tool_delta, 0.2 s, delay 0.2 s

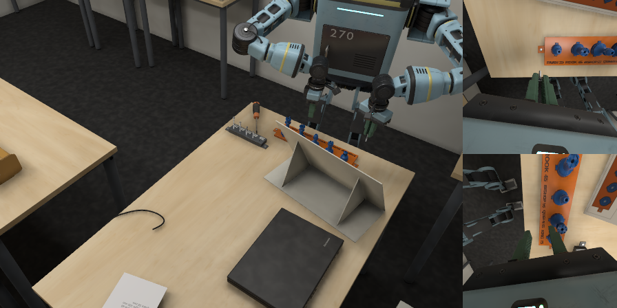R 341 1027 1341, 1 100 -1, -36 -1 -93, 35. L 528 998 1173, 0 100 1, -64 -1 77, 8. Base. Camera 1898, 0 69 73, 100 0 0

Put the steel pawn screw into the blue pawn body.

R496491505501500500500 L540544532500500533492 B500500500
